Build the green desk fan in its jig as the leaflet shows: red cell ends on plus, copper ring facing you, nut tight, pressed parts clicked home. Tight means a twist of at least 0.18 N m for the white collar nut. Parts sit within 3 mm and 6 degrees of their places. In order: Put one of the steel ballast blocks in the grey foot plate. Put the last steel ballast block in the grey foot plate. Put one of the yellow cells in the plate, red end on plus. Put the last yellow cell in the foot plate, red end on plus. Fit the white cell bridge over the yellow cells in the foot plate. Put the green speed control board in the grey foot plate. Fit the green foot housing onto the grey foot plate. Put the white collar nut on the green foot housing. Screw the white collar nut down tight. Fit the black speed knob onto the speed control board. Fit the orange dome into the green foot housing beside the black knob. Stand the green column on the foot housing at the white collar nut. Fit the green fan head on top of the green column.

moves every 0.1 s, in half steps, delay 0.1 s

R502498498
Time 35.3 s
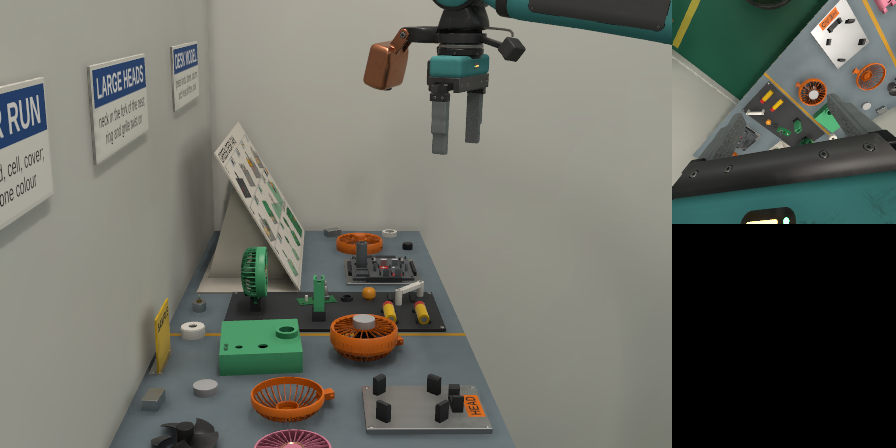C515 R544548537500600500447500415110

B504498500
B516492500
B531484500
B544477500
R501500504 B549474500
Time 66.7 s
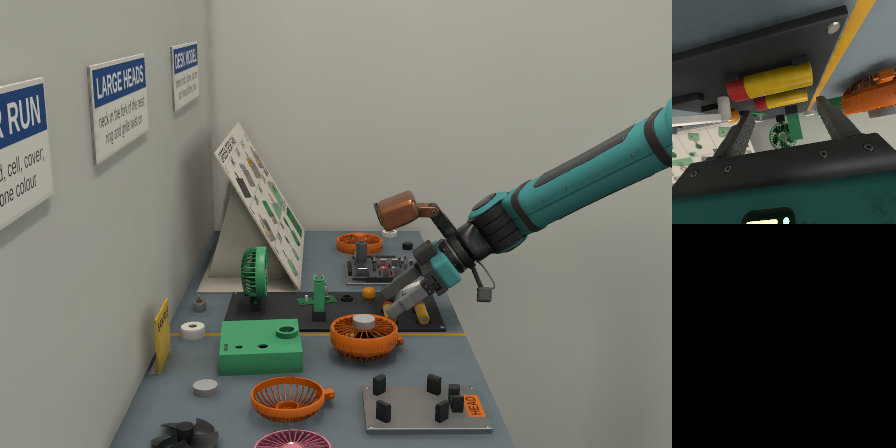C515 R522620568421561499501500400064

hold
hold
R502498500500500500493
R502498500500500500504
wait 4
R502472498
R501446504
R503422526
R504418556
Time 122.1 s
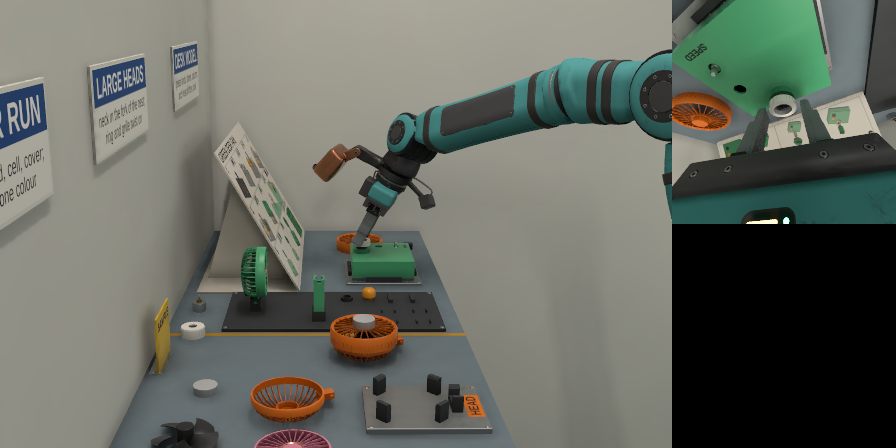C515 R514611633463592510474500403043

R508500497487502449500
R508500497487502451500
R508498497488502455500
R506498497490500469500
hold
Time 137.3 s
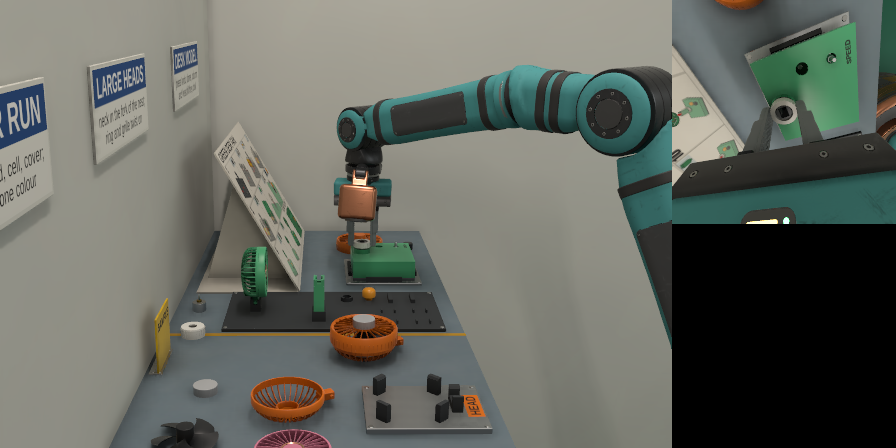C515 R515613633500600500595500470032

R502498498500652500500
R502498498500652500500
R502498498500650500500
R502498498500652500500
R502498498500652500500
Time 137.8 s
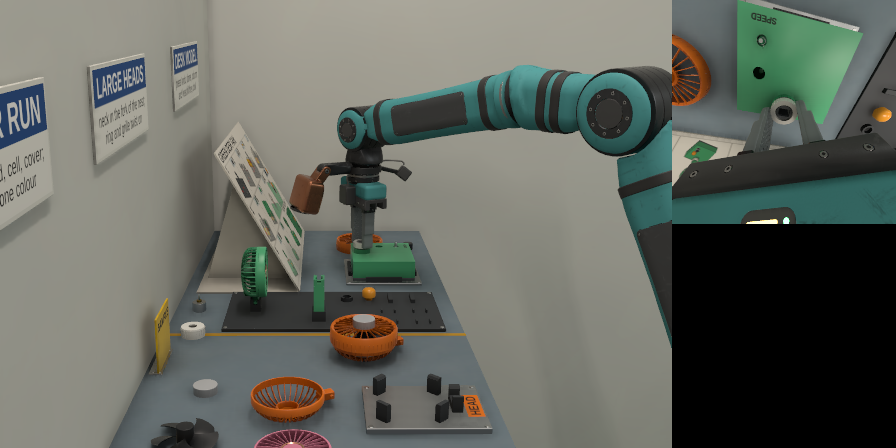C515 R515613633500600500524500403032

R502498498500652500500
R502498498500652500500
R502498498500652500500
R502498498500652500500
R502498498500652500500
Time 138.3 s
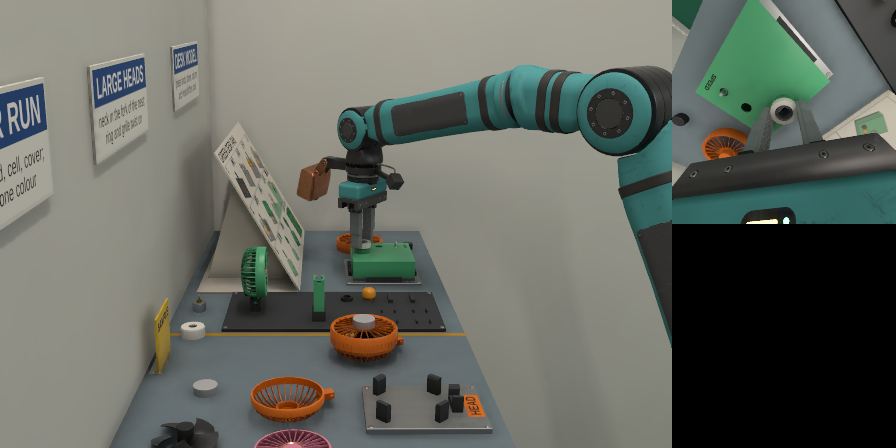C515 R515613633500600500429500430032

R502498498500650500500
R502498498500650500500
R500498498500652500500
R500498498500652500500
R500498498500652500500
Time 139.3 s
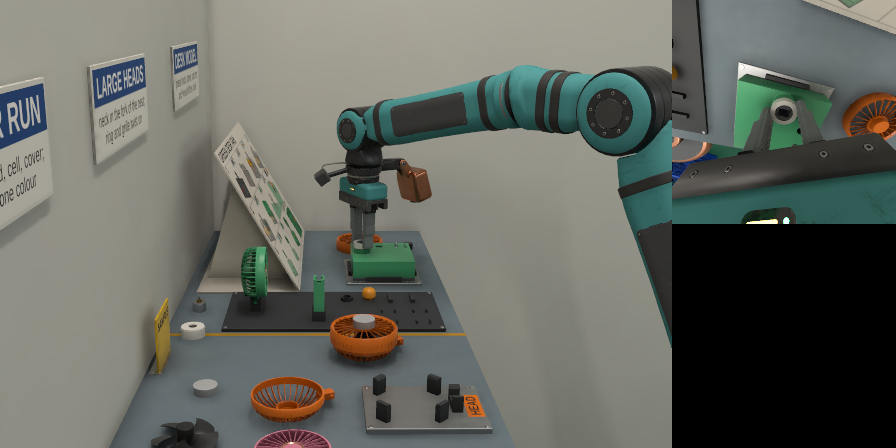C515 R515613633500600500462500592032

R500498498500652500500
R500498498500644500500
R500498498500606500500
hold
hold
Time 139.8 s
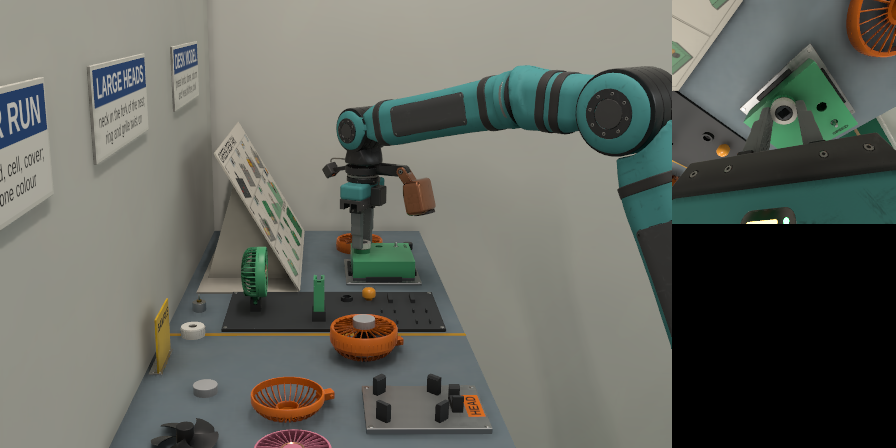C515 R515613633500600500551500586032

hold
hold
hold
R502498498500500500511
R500498498500494500500
R500498498500456500500
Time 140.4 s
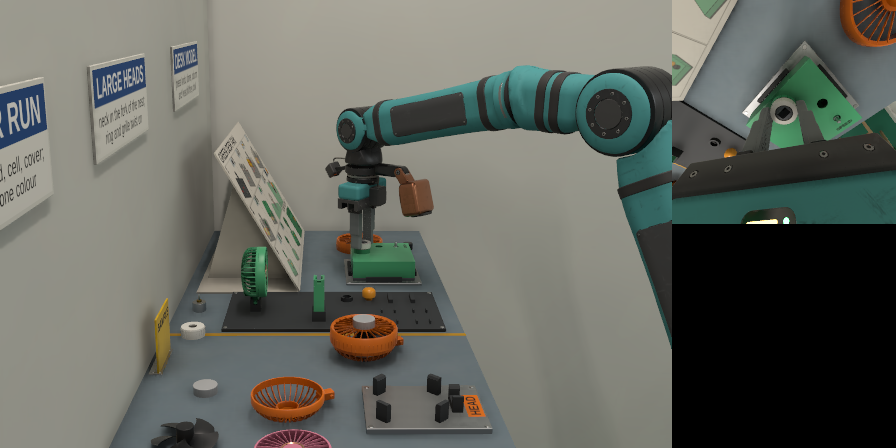C515 R515613633500600500555500584043

R500496498500410500500
R502496498500372502500
R502496498500354502500
R502496498500350500500
R502496498502348500500
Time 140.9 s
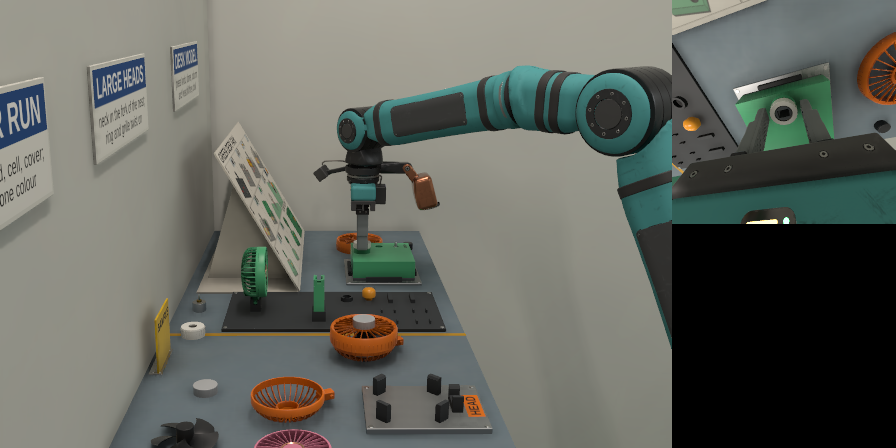C515 R515613633500600499482500598043

R500498498502348500500
R500498498500348500500
R499496496500350500500
R502496498500350500500
R501496496500350502500
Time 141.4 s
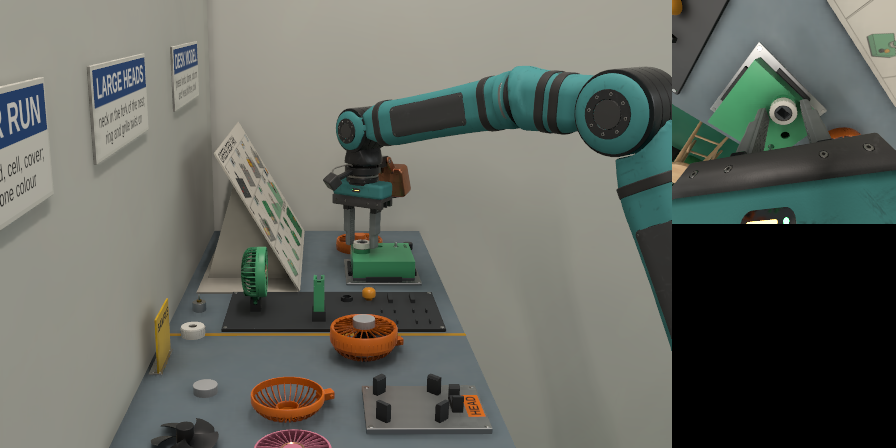C515 R515613633501600500411501545043

R502496498500348502500
R502498498500348502500
R500498498500348502500
R502498498500348500500
R500496498500348500500
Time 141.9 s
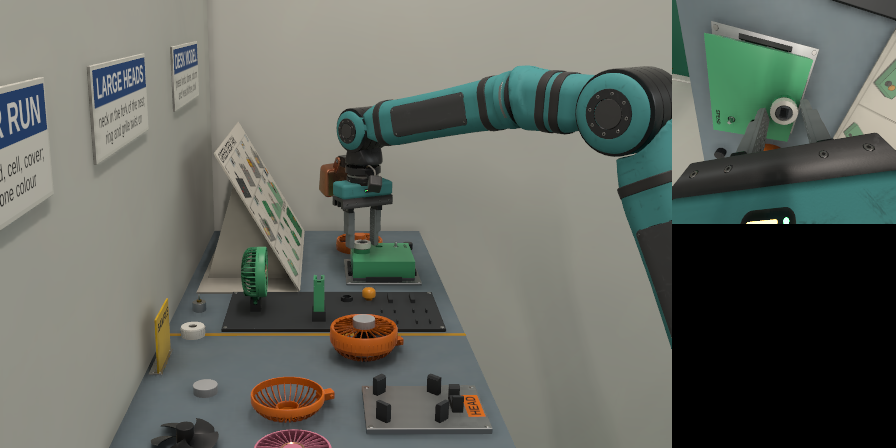C515 R515613633500600500415500447043

R502496498500348500500
R500496498500348502500
R502496498500350502500
R502498498500350500500
R502498498500350500500
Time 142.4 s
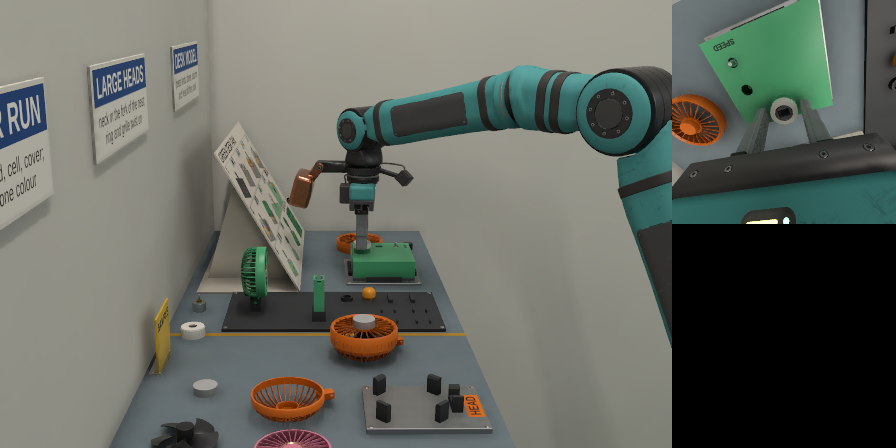C515 R515613633500600500512500401043

R500498498500348500500
R500496498500348500500
R500496498500348500500
R502496498500348498500
R502498498500348498500
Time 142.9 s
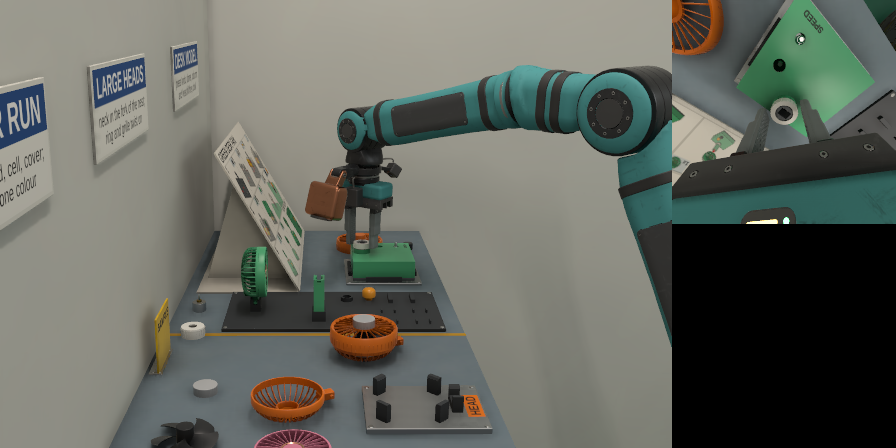C515 R515613633500600500586501450043

R502498498500348498500
R500498498500356500500
R500496498500394500500
hold
hold
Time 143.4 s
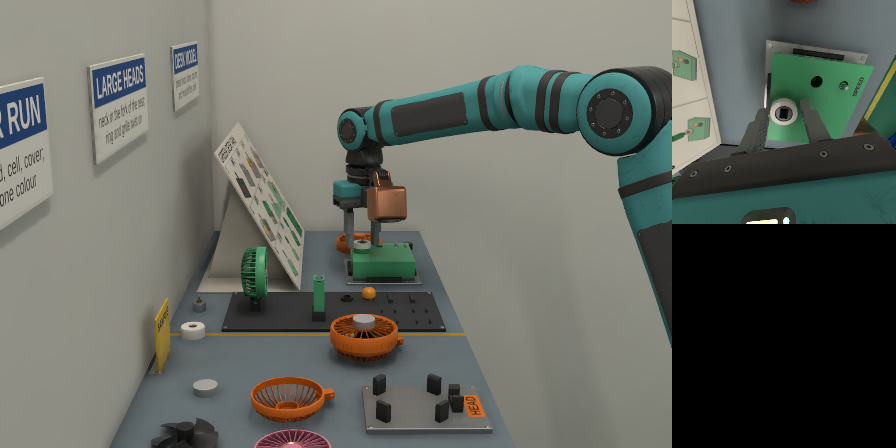C515 R515613633500600500591500542043

R501498496500494500485
hold
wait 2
R502498498500508500500
R502498498500542500500
R502498498500584500500
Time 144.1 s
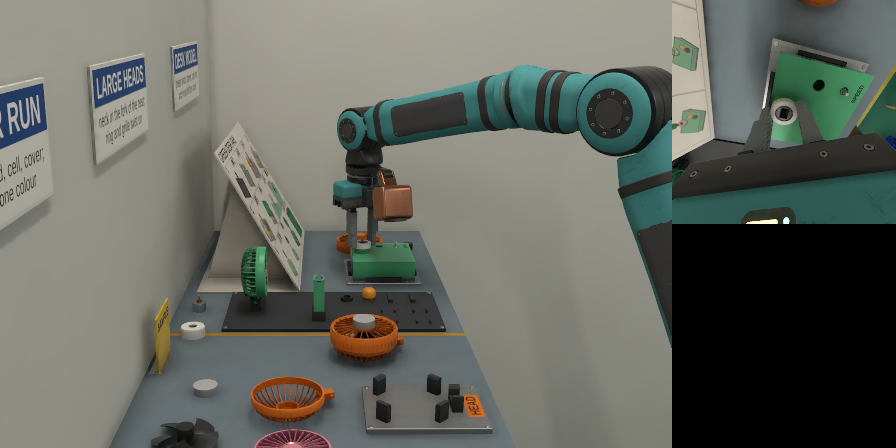C515 R515613633500600500590500544032

R502498498500618500500
R502498498500634500500
R500498498500638500500
R500498498500638500500
R500498498500638500500
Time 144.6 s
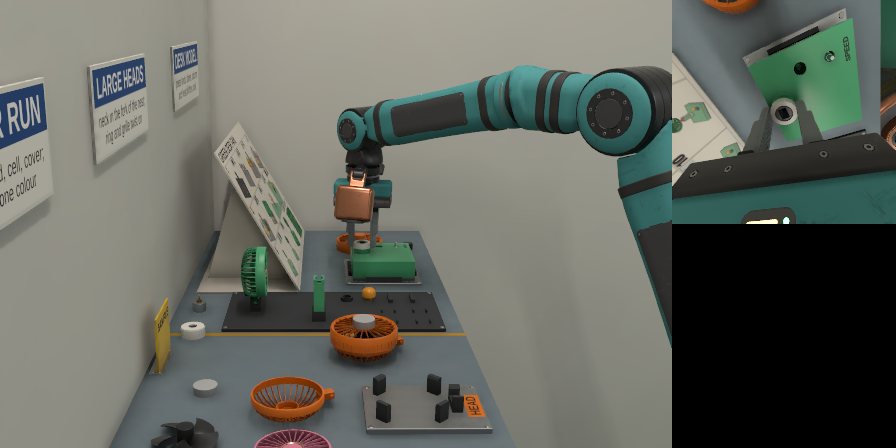C515 R515613633500600500594500466032

R500498498500638500500
R500498498500638500500
R502498498500640500500
R502498498500640500500
R502498498500640500500
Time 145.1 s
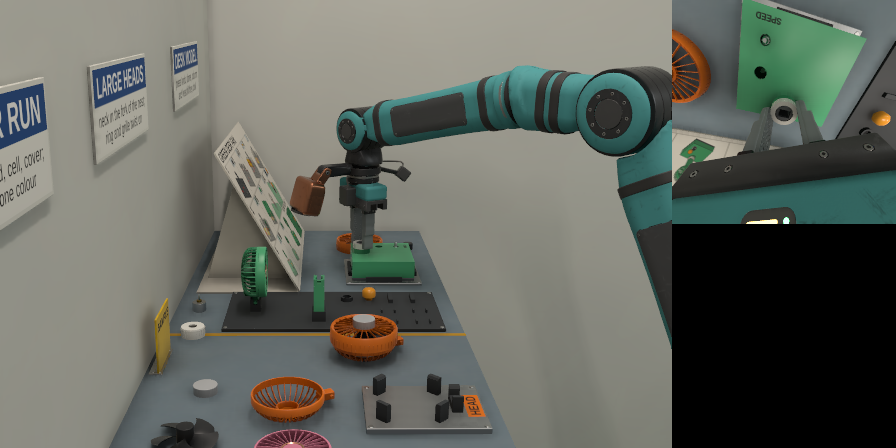C515 R515613633500600500537500407032

R502498498500638500500
R502498498500638500500
R502498498500638500500
R502498498500640500500
R502498498500640500500
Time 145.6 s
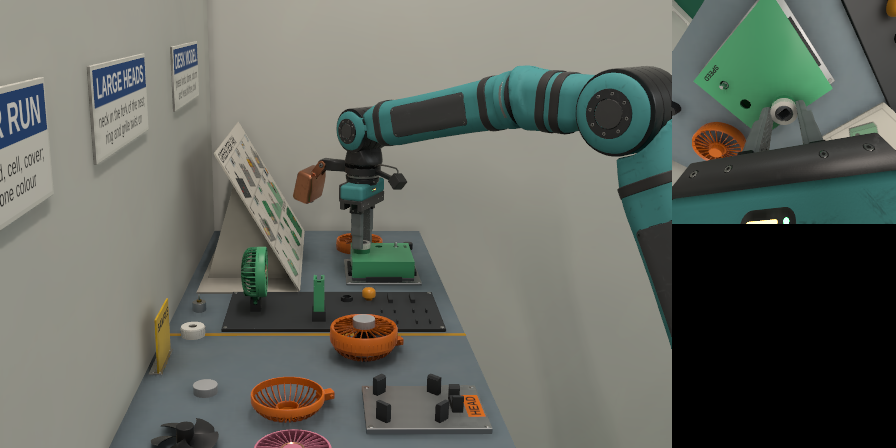C515 R515613633500600500439500421032

R502498498500640500500
R502498498500640500500
R502498498500636500500
R502498498500614500500
R502498498500590500500
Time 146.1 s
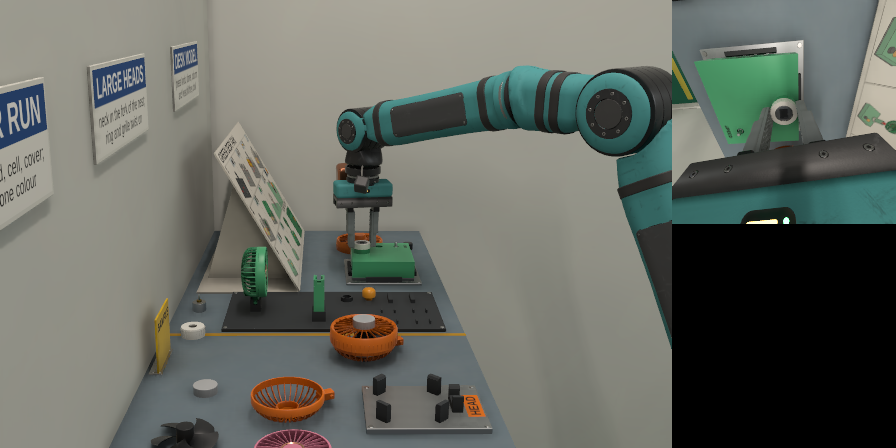C515 R515614633500600500400500494032

R502498498500564500500
R502498498500548500500
R502498498500536500500
R502498498500528500500
R502498498500520500500
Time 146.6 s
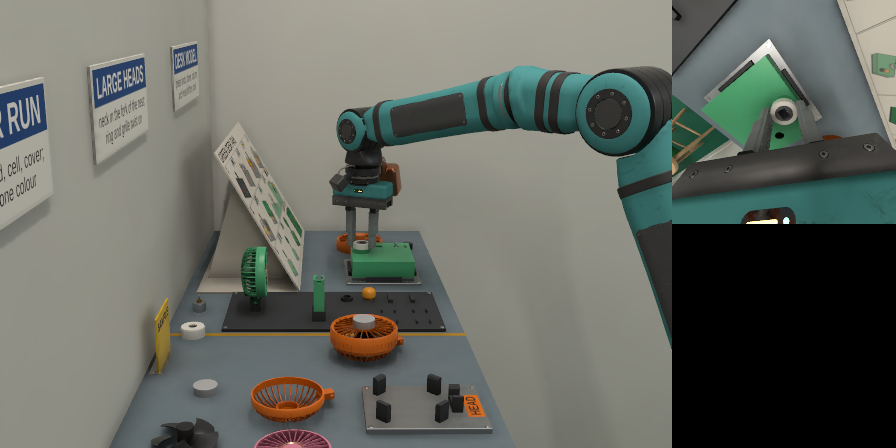C515 R515614633500600500410500543032

R502498498500514500500
R502498498500510500500
hold
hold
hold
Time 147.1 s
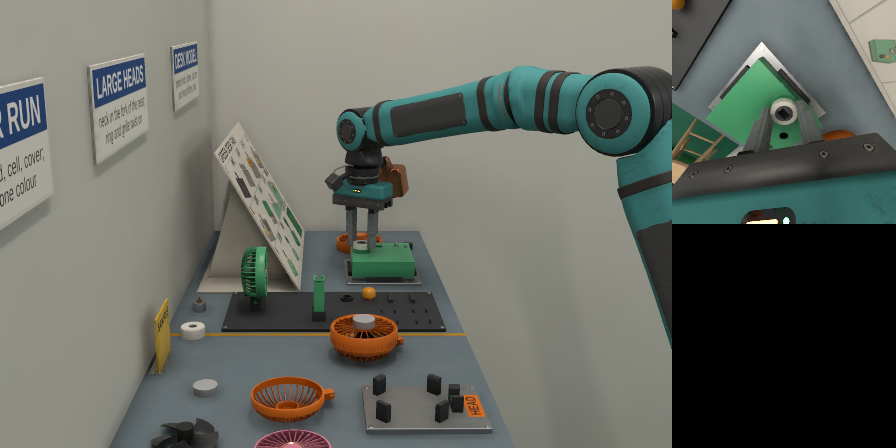C515 R515614633500600500414500551032

hold
R502498498500504500500
R502498498500508500500
R502498498500512500500
R502498498500516500500
R502498498500516500500
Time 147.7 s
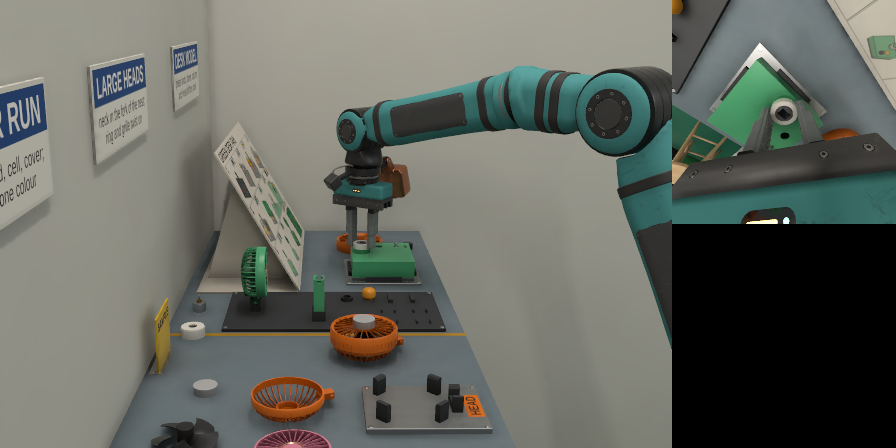C515 R515614633500600500416500555032

R502498498500514500500
R502498498500510500500
hold
hold
hold
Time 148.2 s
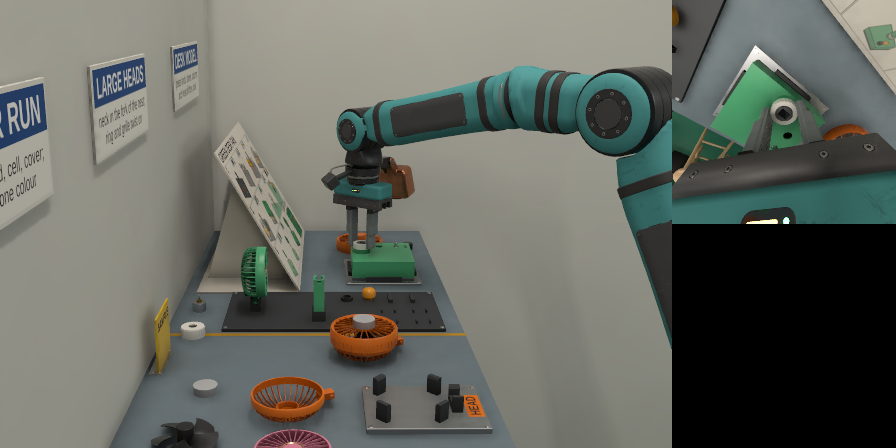C515 R515614633500600500420500560032

R502498498500502500511
R502494500500500500500
R509472506502496500500
R517448517504490497500
R530446533511474494500
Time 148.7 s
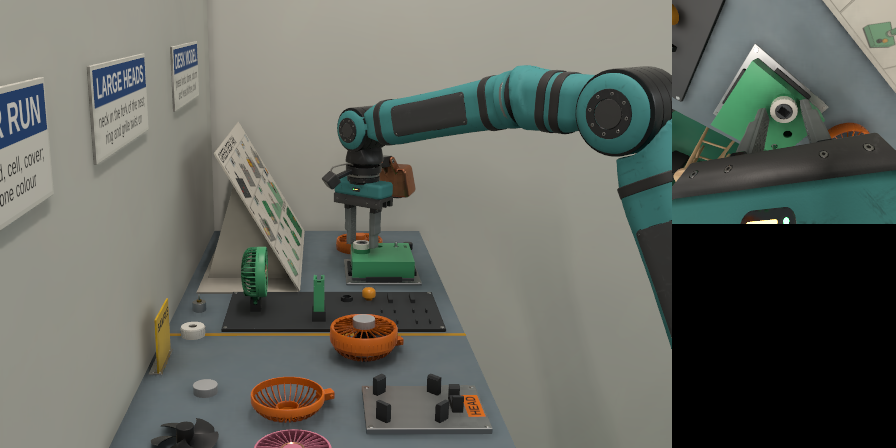C515 R516612633500600500420500560043

R541460548518456489500
R544482555524442488500
R542494555528434487500
R540498554531434490500
R540502554533432492497
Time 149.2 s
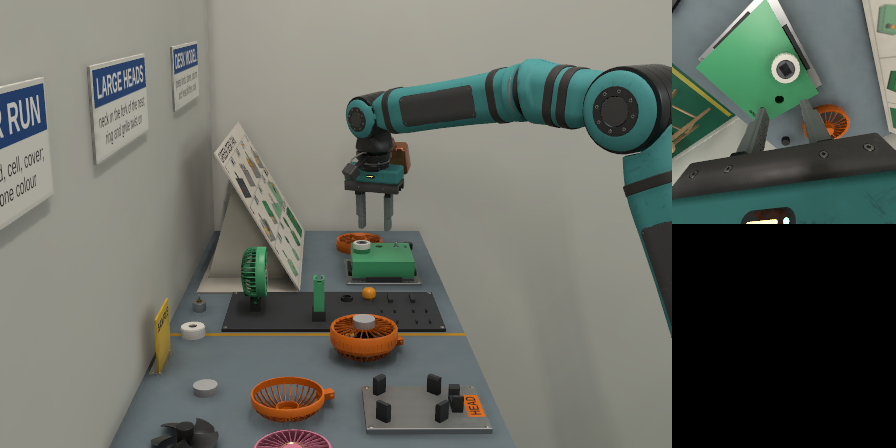C515 R523607643505599513405500532043

R538502554534434496500
R536506553534434498500
R533504551533434502500
R533504549533434504500
R531506549532434509500
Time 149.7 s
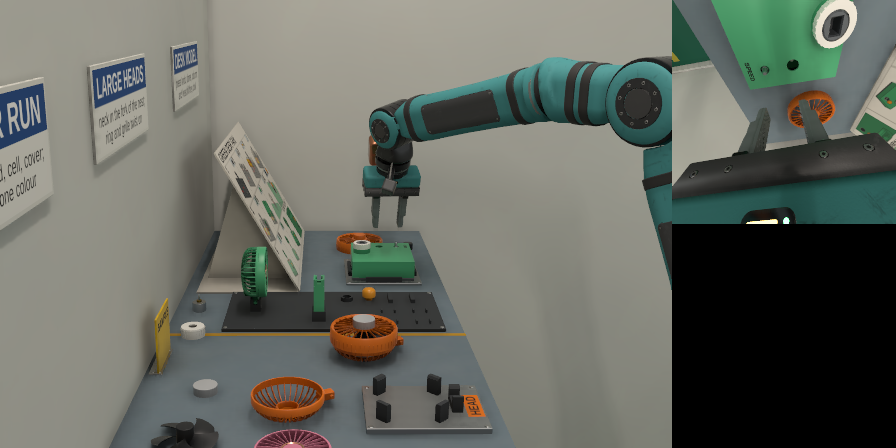C515 R530608654495594535401500487040

R531506549532434511500
R528506546531434513500
R528506546529434515500
R526504542525438518500
R525504538524442518500
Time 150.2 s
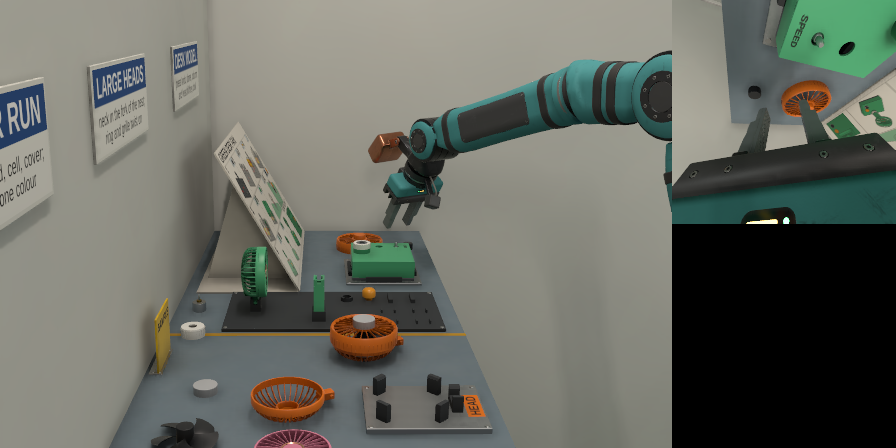C515 R535610663470584545417500445040

R525502536520446519500
R524502534520450519500
R529502539515456518500
R532504541513464514500
R526502532508476509500
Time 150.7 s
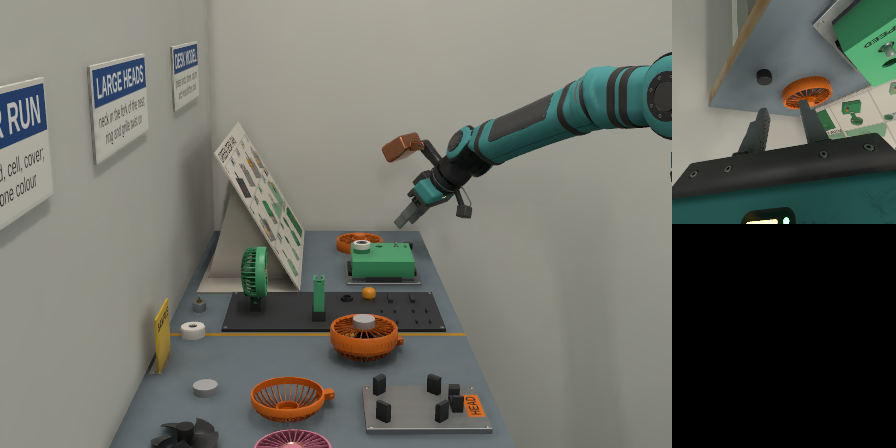C515 R541611672444573540442500418040

R515500518505486505500
hold
hold
hold
hold
R498510498503500506500
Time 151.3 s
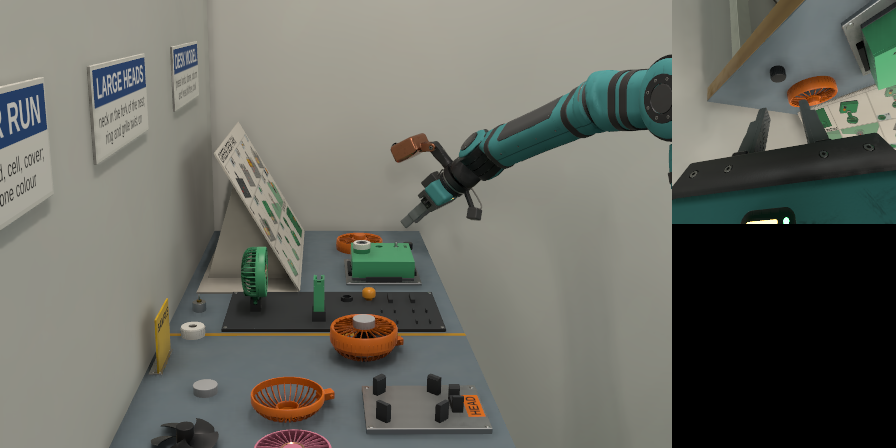C515 R543612675440570537447500415040

R494524501506500513500
R492538503511500518500
R492542503514500520500
R494540503513502518500
R498538500509502515500
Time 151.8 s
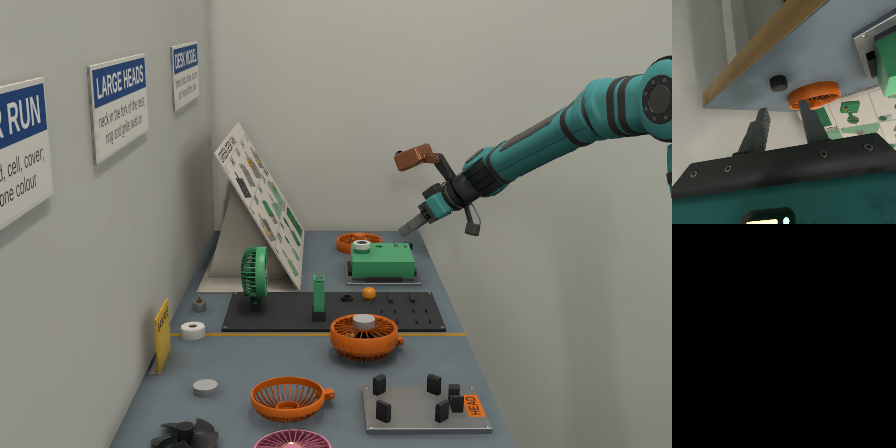C515 R541618675434563541448500415040

R500534500
R500532500503500506500
hold
hold
hold
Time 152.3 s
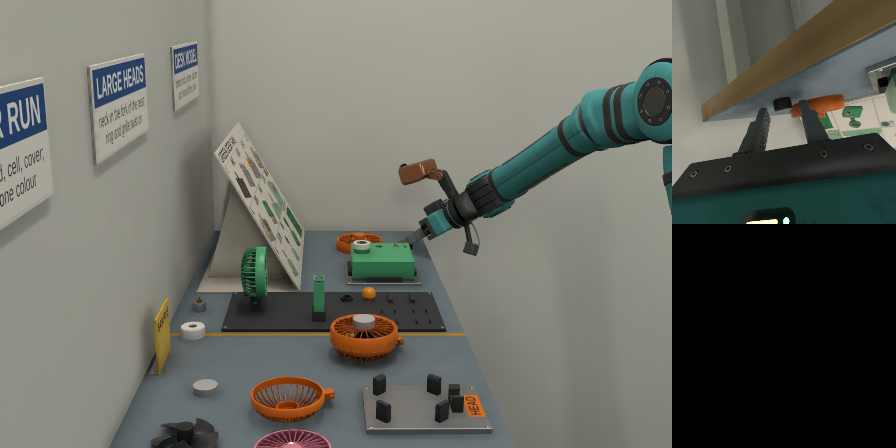C515 R541624676430557543447500415040

R502498498500500500460
hold
hold
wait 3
R498472488
R494446477
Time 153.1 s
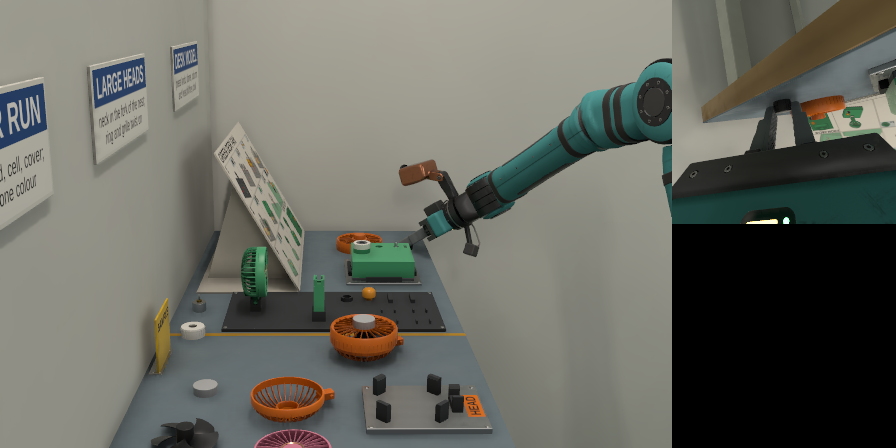C515 R541625676430557543447499415021

R486422446500498498500
R477416415
R468422388497496496500
R462432375
R464446374497496496500
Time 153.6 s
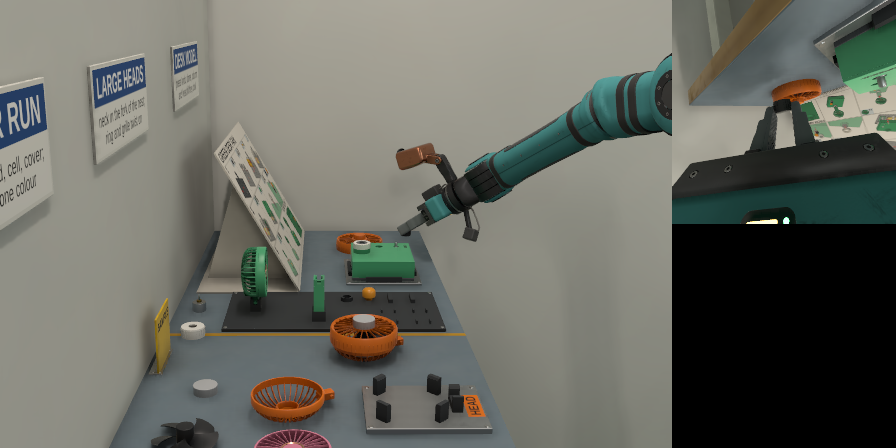C515 R537611663431559542448500415021

R465464382
R474490409
R483514440
R492522467
hold
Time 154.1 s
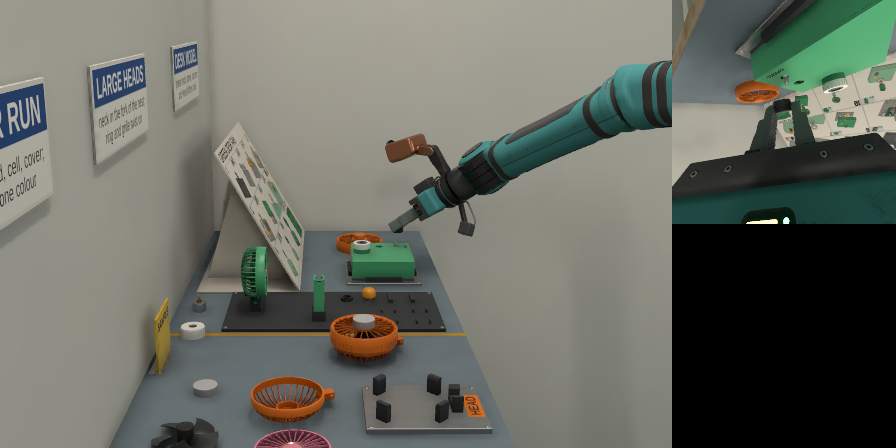C515 R532608644431560541449500414021

hold
hold
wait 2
R500500498502498502500
R500504500503498504500
R500508498
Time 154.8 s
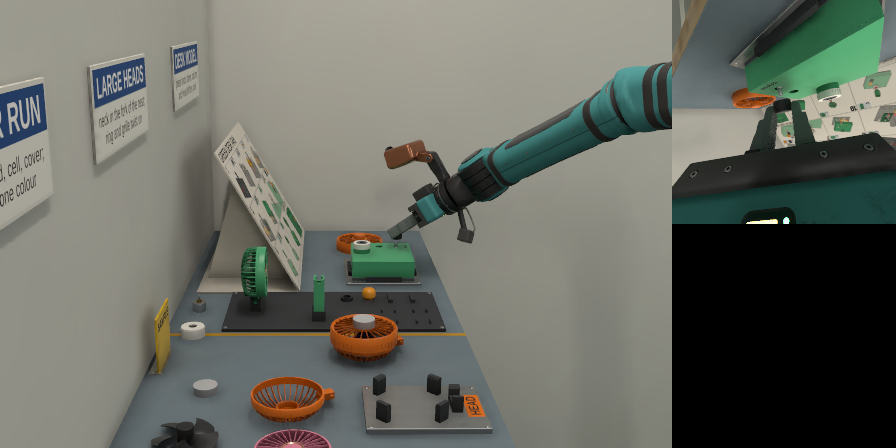C515 R532609643431560540449500414021

R502508498
R502508498500500502500
R502508498
R500510498
R500510498
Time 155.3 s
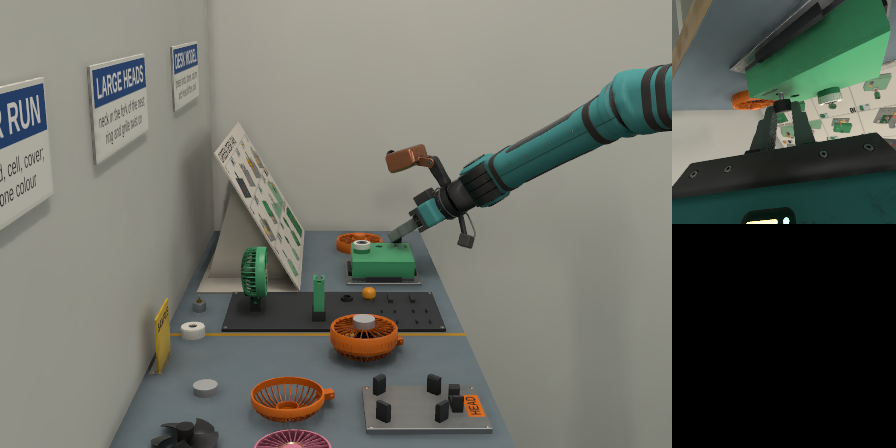C515 R532611643429558540450499413021

hold
hold
hold
hold
R502502498
R502508498
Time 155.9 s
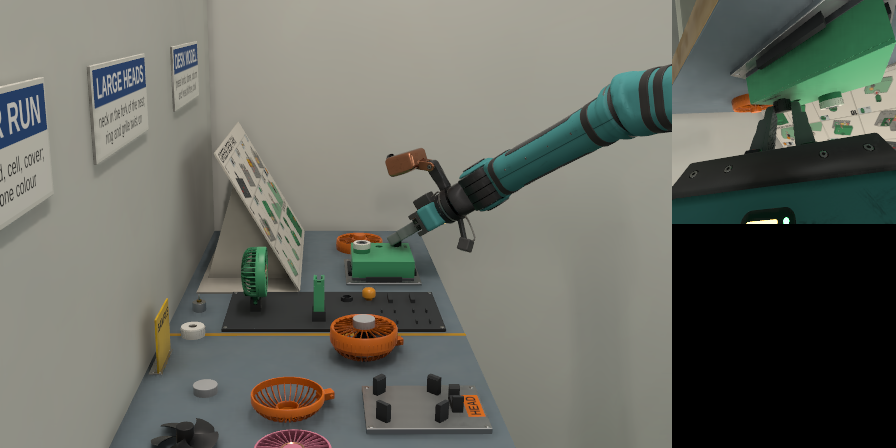C515 R531613643429558540450499413021

R500512498
R500518498
R500522498
R500526498
R498526498
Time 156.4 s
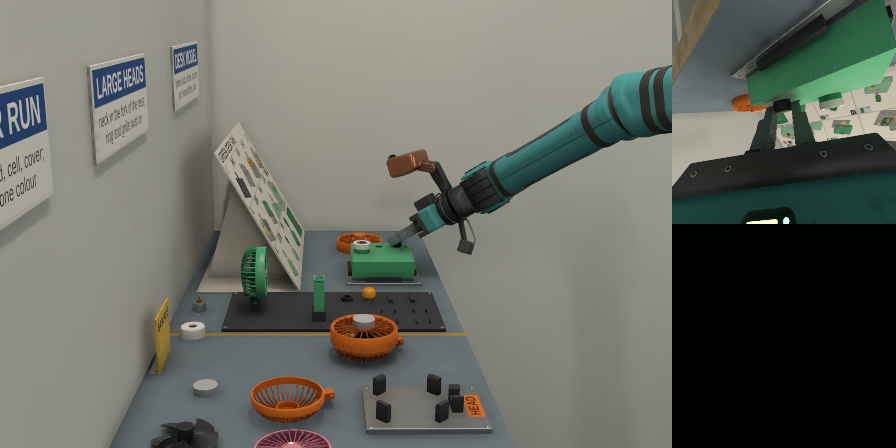C515 R532614643428556541450499414021

hold
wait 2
R500512498498500498500
R502502498500500500500
R502498498
R502496498500500498510
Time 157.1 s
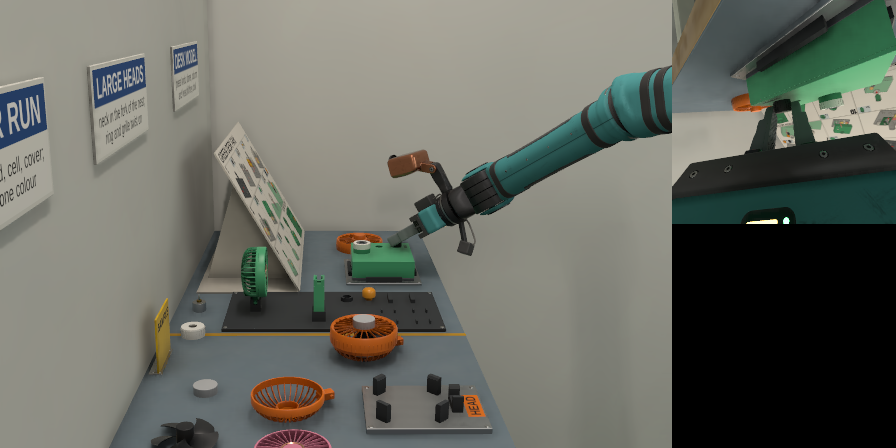C515 R532614643428556541450500413021

R502496498500500498509
hold
hold
R501490496
R498466490
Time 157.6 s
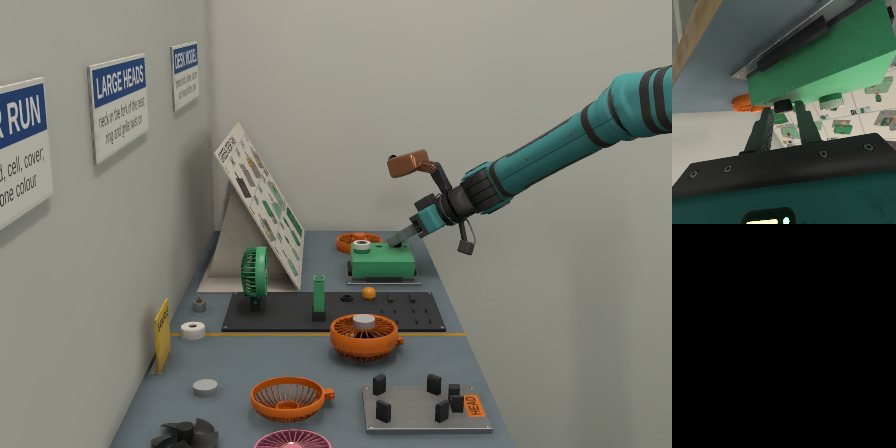C515 R532614643428556541450500413030

R496440478500498500503
R488436441497494496500
R481454402494490491508
R473480369493484485500
R470498353491482483512
